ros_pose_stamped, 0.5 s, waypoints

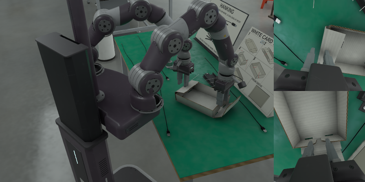R 436 -303 59, 0 1 -100, 100 4 0, 37. L 424 -81 70, 1 1 -100, 4 -100 -1, 28. Base. Camera -518 -801 838, 54 62 -56, 72 -69 -7
right_pose: {position: {x: 0.4356, y: -0.3033, z: 0.0588}, orientation: {x: -0.692, y: -0.722, z: -0.002, w: 0.004}}
right_gripper: {position: 0.0368}
left_pose: {position: {x: 0.4244, y: -0.0806, z: 0.0698}, orientation: {x: -1.000, y: -0.018, z: -0.004, w: 0.003}}
left_gripper: {position: 0.0280}
base: {forward: 0.0000, left: 0.0000, turn_left: 0.000}

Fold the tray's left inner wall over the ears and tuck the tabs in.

right_pose: {position: {x: 0.4347, y: -0.3035, z: 0.0518}, orientation: {x: -0.693, y: -0.721, z: 0.000, w: 0.006}}
right_gripper: {position: 0.0402}
left_pose: {position: {x: 0.4248, y: -0.0798, z: 0.0568}, orientation: {x: -1.000, y: -0.018, z: -0.002, w: -0.001}}
